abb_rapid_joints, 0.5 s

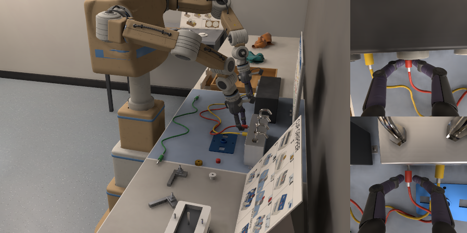R joints 84 6 -123 68 -37 -5 -110, 504 -82 907, 30 22 -93, -3 -97 -24, 18, tips 0 -18 145, 0 16 146. L joints 87 18 -125 76 -40 -8 -118, 507 186 909, 31 -11 -94, 1 -99 12, 15, tips 0 15 145, 0 -16 146. Torso joints 634. Base. Camera 647 -1442 1647, -28 84 -46, 95 30 -2
T_ROB_R: MoveAbsJ [83.8,5.8,-122.9,67.9,-37.4,-5.1,-110.4], vmax, fine, tool0;
T_ROB_R: g_MoveTo 17.7;
T_ROB_R: Set_thumb [0.0,-18.1,145.5];
T_ROB_R: Set_index [0.0,16.2,145.9];
T_ROB_L: MoveAbsJ [86.6,17.8,-124.6,75.9,-39.7,-7.9,-118.2], vmax, fine, tool0;
T_ROB_L: g_MoveTo 14.9;
T_ROB_L: Set_thumb [0.0,15.5,145.2];
T_ROB_L: Set_index [0.0,-16.0,146.0];
Set_torso [634.1];
Set_base [0.0,0.0,0.0];

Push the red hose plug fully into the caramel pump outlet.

T_ROB_R: MoveAbsJ [83.9,6.6,-122.7,71.0,-37.7,-7.3,-109.1], vmax, fine, tool0;
T_ROB_R: g_MoveTo 22.4;
T_ROB_R: Set_thumb [0.0,-19.7,146.0];
T_ROB_R: Set_index [0.0,19.0,146.9];
T_ROB_L: MoveAbsJ [86.4,18.8,-124.6,79.2,-39.7,-10.4,-117.1], vmax, fine, tool0;
T_ROB_L: g_MoveTo 22.2;
T_ROB_L: Set_thumb [0.0,19.4,146.2];
T_ROB_L: Set_index [0.0,-19.5,147.1];
Set_base [-0.1,0.0,0.0];
